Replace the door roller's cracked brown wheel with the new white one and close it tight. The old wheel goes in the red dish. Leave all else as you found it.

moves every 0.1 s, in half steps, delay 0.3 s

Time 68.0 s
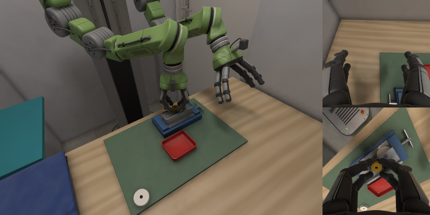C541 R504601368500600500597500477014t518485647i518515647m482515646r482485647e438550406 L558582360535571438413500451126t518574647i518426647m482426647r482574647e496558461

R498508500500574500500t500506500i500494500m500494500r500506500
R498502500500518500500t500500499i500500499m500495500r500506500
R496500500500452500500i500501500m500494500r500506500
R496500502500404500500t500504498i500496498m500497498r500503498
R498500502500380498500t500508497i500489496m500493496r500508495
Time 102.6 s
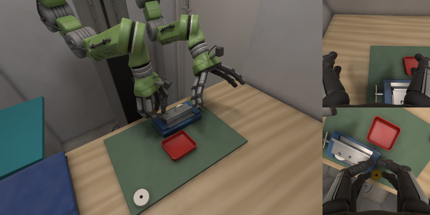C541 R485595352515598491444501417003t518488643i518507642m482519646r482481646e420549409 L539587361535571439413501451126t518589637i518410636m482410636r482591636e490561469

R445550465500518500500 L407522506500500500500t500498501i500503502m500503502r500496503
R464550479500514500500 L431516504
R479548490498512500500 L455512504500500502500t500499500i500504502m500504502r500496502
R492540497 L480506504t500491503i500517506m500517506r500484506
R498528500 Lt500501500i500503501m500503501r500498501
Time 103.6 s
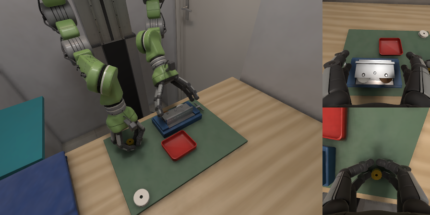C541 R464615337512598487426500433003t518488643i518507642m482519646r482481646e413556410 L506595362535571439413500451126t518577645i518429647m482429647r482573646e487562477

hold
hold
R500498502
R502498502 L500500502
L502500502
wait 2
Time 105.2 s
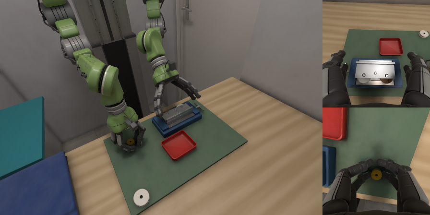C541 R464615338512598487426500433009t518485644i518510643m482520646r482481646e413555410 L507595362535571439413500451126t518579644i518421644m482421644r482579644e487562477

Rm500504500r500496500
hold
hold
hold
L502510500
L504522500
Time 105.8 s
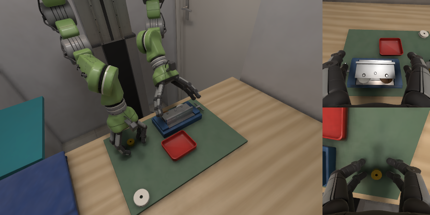C541 R464615338512598487426500433048t518468647i518532647m482532647r482468647e413555410 L507595362535571439413500451126t518579644i518421644m482421644r482579644e487562477

L504530500
L502528502
L500526502
L498522502
L498514502
hold
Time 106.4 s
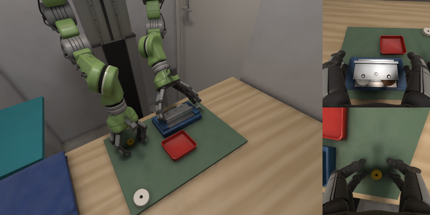C541 R464615338512598487426500433048t518468647i518532647m482532647r482468647e413555410 L508601362535571439413500451126t518579644i518421644m482421644r482579644e487562478

hold
Lt500496503i500503502m500503502r500499501
Lt500490503i500509503m500509503r500494503
Lt500487503i500513503m500513503r500489503
Lt500490501i500512501m500512501r500489502
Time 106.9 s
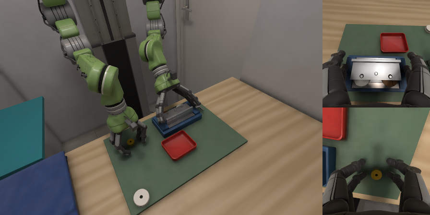C541 R464615338512598487426500433048t518468647i518532647m482532647r482468647e413555410 L507604362535571439413500451126t518579644i518421644m482421644r482579644e487563478

Lt500496500i500505500m500505500
Li500504500m500504500r500495500
Li500503500m500499500r500501500
Lt500499500
Lt500497500
Lt500497501i500505501m500507502r500492502
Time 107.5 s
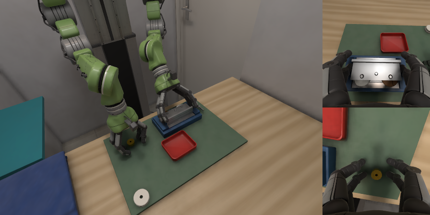C541 R464615338512598487426500433048t518468647i518532647m482532647r482468647e413555410 L507604362535571439413500451114t518566647i518436647m482434646r482567646e487563478

Lt500487502i500522502m500525503r500475503
Lt500474502i500540499m500543501r500457501
Lt500470500i500544495m500551498r500448498
Lt500484500i500524497m500544500r500456500
Lt500522498i500465500m500503500r500497500
Lt500528498r500496500
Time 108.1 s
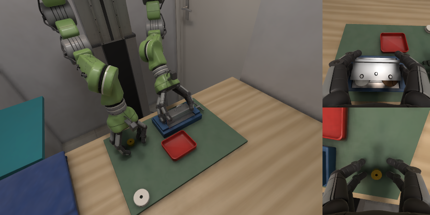C541 R464615338512598487426500433048t518468647i518532647m482532647r482468647e413555410 L507604362535571439413500451063t518545649i518466648m482435647r482565647e487563478

Li500464499m500504499
Lm500506500r500494500
Lm500507500r500493500
Lm500508501r500492501
Lm500509502r500491502
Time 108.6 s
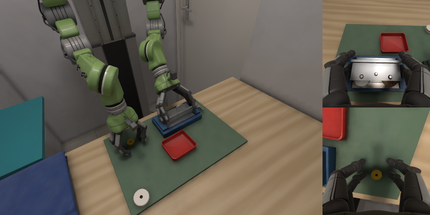C541 R464615338512598487426500433048t518468647i518532647m482532647r482468647e413555410 L507604362535571439413500451104t518561647i518441647m482434645r482566646e487563478

Lm500510502
Lr500490502
Lm500511502r500489502
Lm500512503r500488503
Lr500487503
Lm500513503
Lm500514503r500486503
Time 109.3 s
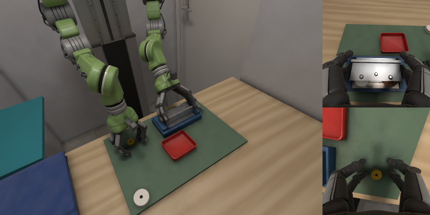C541 R464615338512598487426500433048t518468647i518532647m482532647r482468647e413555410 L507604362535571439413500451108t518562647i518438647m482434645r482566645e487563478

R500496502 L500496502r500485503
R500486502 L500484502m500515503
R500474502 L500472502m500516503r500484503
R500460504496498496500 L504464502
R503450506493496491500t500501500m500499500r500501500 L512462503m500517503r500483502
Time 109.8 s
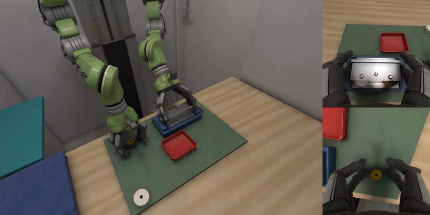C541 R464615338512598487426500433048t518468647i518532647m482532647r482468647e413555410 L507604362535571439413500451108t518562647i518438647m482435646r482566646e487563478

R511444513489492487500 L536468507m500518503r500482502
R522442522485492485500 L561478511r500481502
R537448535484490481500 L587486513m500519503
R551456544482488478500 L603492515m500520503r500481503
R564468553480488476500 L611500515m500521503r500480503
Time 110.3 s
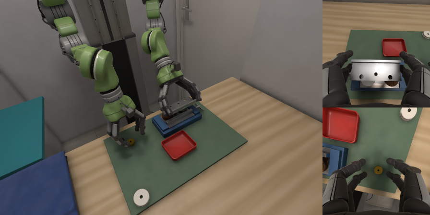C541 R466603339519596482429501430047t518469647i518532647m482532647r482468647e411553413 L512596363535571439413500451108t518562647i518438647m482434646r482565646e487562478

R573480560478488474500 L611504515
R577494565478486472500e464510543 L603504517m500522503r500479503e505504486
R577504565478486472500 L589502513m500523503
R569514560480486474500 L565500509r500478503
R560518553482488476500 L540500507m500524503
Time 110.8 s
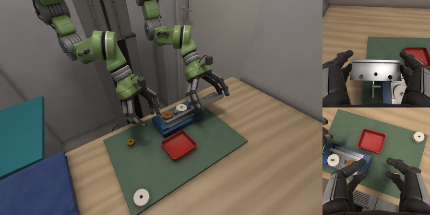C541 R482594351540586468436501423047t518469647i518532647m482532647r482469647e405556423 L539596366534571438413500451108t518562647i518438647m482435646r482565646e487562476

R541516538487492483500 L518498503r500477503
R524512524493494489500 Lm500525502r500476503
R511506511497496494500
L498498502m500526502r500475503
Lm500526502r500474503
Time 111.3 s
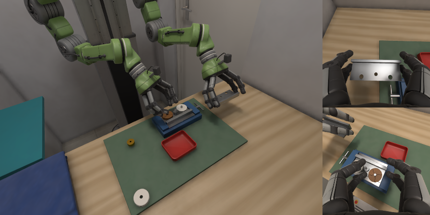C541 R497597363558572461444500417047t518469647i518532647m482532647r482469647e397559430 L552596368535571438413500451108t518562647i518438647m482435646r482565646e490562471

Lm500526502
Lm500527502r500473503
Lr500472503
Lm500528502
Lr500471503
R498500500500502500500 Lr500470503
R498508500498504500500 Lm500529502
R496518500498508500500 Lr500469502
R494524500 Lm500530502
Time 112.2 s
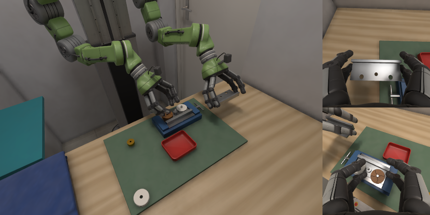C541 R498598364559571461445500416047t518469647i518532647m482532647r482469647e397560430 L552596368535571439413500451108t518562647i518438647m482436646r482565646e490562471

R496524500500504500500 Lr500468502
R498522500 Lm500531502
R498520502t500503500i500497500m500497500r500503500 Lr500467502
R498514502500494500500t500505500i500495500m500495500r500505500 Lm500532502
R498508502500490500500t500505500i500495500m500495500r500505500 Lr500466502
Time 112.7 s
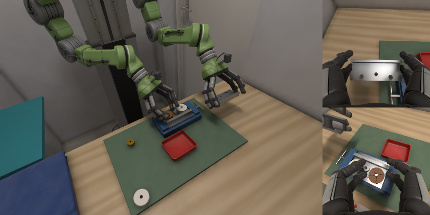C541 R498603363557570458441500419047t518469647i518532647m482532647r482469647e396561430 L552596368535571439413500451108t518562647i518438647m482436646r482565646e490562471

Rt500505500i500495500m500495500r500505500 Lm500533502r500465502
R500506502502496500500t500504500i500495500m500499500r500500499
Rt500503499i500495499m500496499r500506498 Lr500464502
Rt500505498i500492497m500490498r500511497 Lm500534501r500464501
Rt500507497i500489496m500487496r500515496
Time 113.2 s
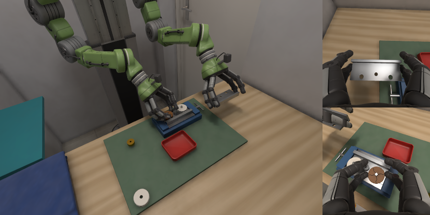C541 R498605364559570460445499416035t518475647i518526647m482528646r482472647e396561431 L552596368535571439413500451108t518562647i518438647m482436646r482565646e490562471

Rm500487497 Lm500535501r500463501
Rt500503499i500495499
Ri500499500 Lm500536501r500462501
hold
Lm500537501r500461501
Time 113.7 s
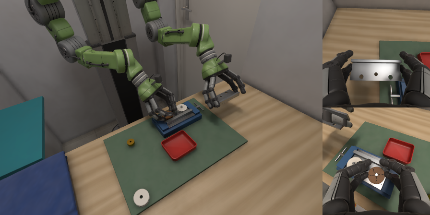C541 R498605364559570461446500416015t518483644i518514643m482527646r482473646e397561430 L552596368535571439413500451108t518562647i518438647m482436646r482565646e490562471

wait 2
R496490502 Lm500538501r500460501
R496476502 Lr500460500
R498462502 Lm500539501r500459500
R498460502500502500500
R500460494502512500500 Lm500540500r500459500
R503464486504524502500 Lr500458500
R509472469506536502500
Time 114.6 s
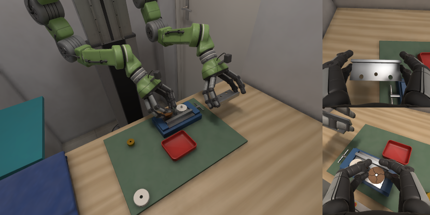C541 R498600364559571461445500416014t518483644i518514643m482527646r482473646e396560431 L552596368535571439413500451108t518562647i518438647m482436646r482564646e490562471

R512482453506546504500 Lm500541500
R515494441508552505500 Lr500457500
R515500437508554505500
R515508437508556505500 Lm500542500
R513512439508556505500
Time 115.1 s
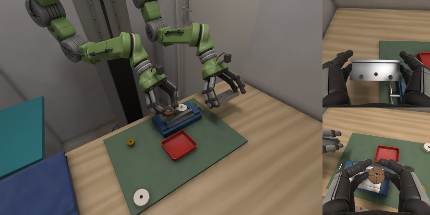C541 R499594356545574450424502435014t518483644i518514643m482527646r482473646e403559426 L552596368535571439413500451108t518562647i518438647m482436646r482564646e490562471

R513518439508554505500 Lr500456500
R513522441508554505500 Lm500543500
R512524447508550503500
R510522455506544502500
R507518468504532502500
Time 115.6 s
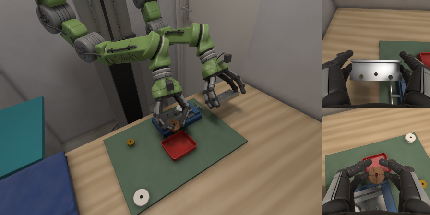C541 R502597339515579441403502478014t518483644i518514643m482527646r482473646e424556415 L552596368535571439413500451108t518562647i518438647m482436646r482564646e490562471

R501512482502520502500 Lm500544500
R499506494
hold
R498498502500500498500
hold
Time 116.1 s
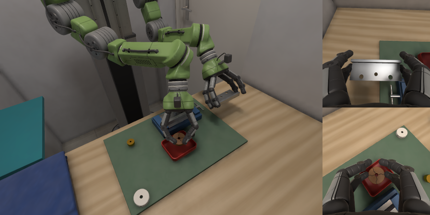C541 R504603330495582442400499508014t518483644i518514643m482527646r482473646e440549405 L552596368535571439413500451108t518562647i518438647m482436646r482564646e489562472

hold
R500500500500506500500
R502504502500512500500
R504508504500520500500
R503514506500528500500
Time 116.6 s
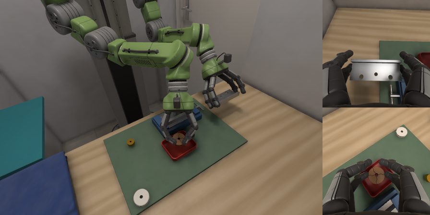C541 R504603330495582443400500509014t518483644i518514643m482527646r482473646e440549405 L552596368535571439413500451108t518562647i518438647m482436646r482564646e489562472

R504510504500530500500
R504510504500526500500
R502510504500520498500
R500512502500512498500
R498516502
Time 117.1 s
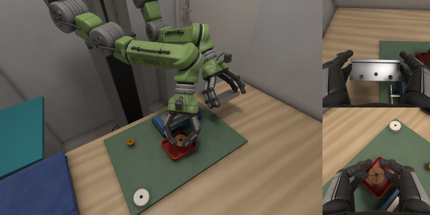C541 R505606330483582445404500529014t518483644i518514643m482527646r482473646e448545402 L552596368535571439413500451108t518562647i518438647m482436646r482564646e489562472

R498520502
R496522502
R498518502500500500500
R498510500t500495501i500506501m500493498r500508498
Rt500486503i500516503m500502500r500498500
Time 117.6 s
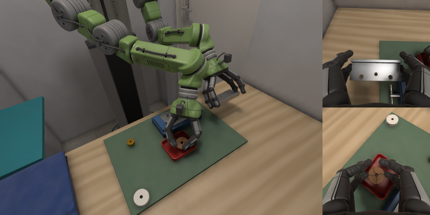C541 R506610331479582446407500536014t518483644i518514643m482527646r482473646e452543400 L552596368535571439413500451108t518562647i518438647m482436646r482564646e489562472

R496500502t500481502i500521503m500509500r500491500
Ri500518502m500509500r500489500
Rt500492500
Rr500493500
Rr500495501
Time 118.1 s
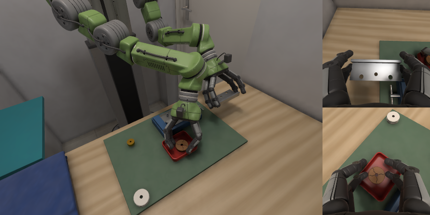C541 R506612331479582446407500536046t518468646i518530646m482532646r482469646e452543400 L552596368535571439413500451108t518562647i518438647m482436646r482564646e489562472

Rr500495501
Rm500502501r500495501
hold
Rm500503501
hold
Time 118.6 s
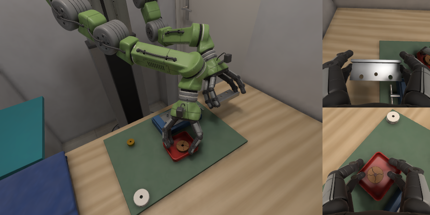C541 R506612331479582446407500536058t518463646i518537646m482536647r482464647e452543400 L552596368535571439413500451108t518562647i518438647m482436646r482564646e489562472

hold
Rm500503500r500495500
R498492500
R498480500
R496468500
R496460500500498500500m500499499r500501500 L498498502
R489464491498494500500r500503500
R478470476496488500500m500499500r500504500
R460482454494480501500t500503500i500497500m500497500r500505500
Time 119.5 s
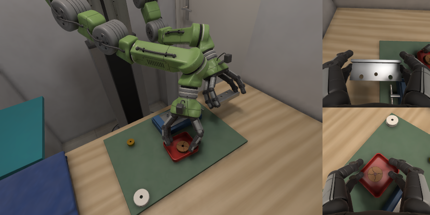C541 R506608331480582446407500536058t518463646i518537646m482538647r482459647e452543400 L552596368535571439413500451108t518562647i518438647m482436646r482564646e489562472

R445490433492472501500t500502500r500502500
R435500418490466501500t500506499i500492499m500492499r500507499
R431504414488464499500t500501500i500499500m500499500r500502500
R431506414488464501500t500504500i500494499m500494499r500507499
R431508416488464501500t500499501i500502501m500502501r500499501
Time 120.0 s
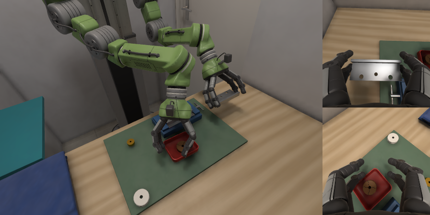C541 R497603320488579440402501520054t518465646i518535646m482535646r482464647e443547401 L552596368535571438413500451108t518562647i518438647m482436646r482564646e489562472

R434508420488466499500
R440508427488470499500
R451504440490476499500r500499500
R465502461494482500500
R482498478496490500500
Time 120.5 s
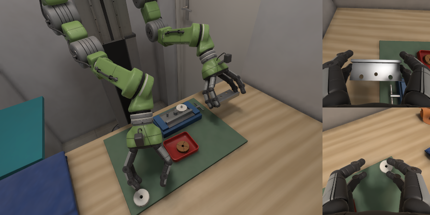C541 R481605298508573432401501489050t518467647i518533647m482533647r482467647e427554399 L552596368535571439413500451108t518562647i518438647m482436646r482564646e489562472

R493498491
hold
R500498504500500500500
hold
hold
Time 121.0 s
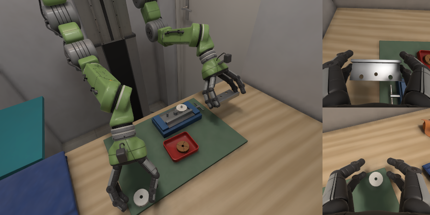C541 R475605290516571431402500478051t518467647i518533647m482534647r482466647e422555397 L552596368535571439413500451108t518562647i518438647m482436646r482564646e489562472

hold
R500510506500504500500
R499522512500508500500
R499530514500508500500
R499530510500506500500
R500526506500504500500
R498522504t500503500i500497500m500497500r500503500
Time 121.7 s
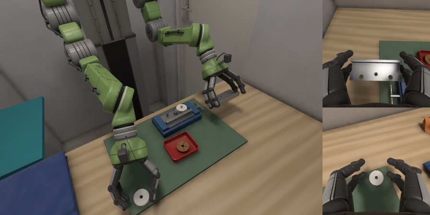C541 R475607291514571431402500481051t518467647i518533647m482534647r482466647e422555397 L552596368535571439413500451108t518562647i518438647m482436646r482564646e489562472

R498512502500494500500t500509500i500491500m500491500r500509500
R498504502500490500500t500502499i500497499m500497499r500503499
R498498502498492500500t500506499i500491498m500491498r500509498
Rt500509498i500487497m500486497r500514497
Rt500511498i500486497m500485497r500515497
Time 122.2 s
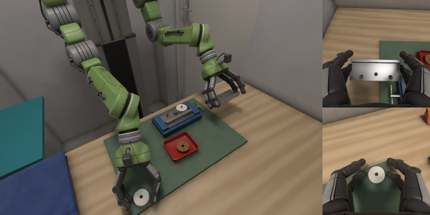C541 R475614292512571431402500482045t518470647i518531647m482531647r482469647e423557397 L552596368535571439413500451108t518562647i518438647m482436646r482564646e489562472

hold
Rt500502499i500496499
hold
Rr500514496
hold
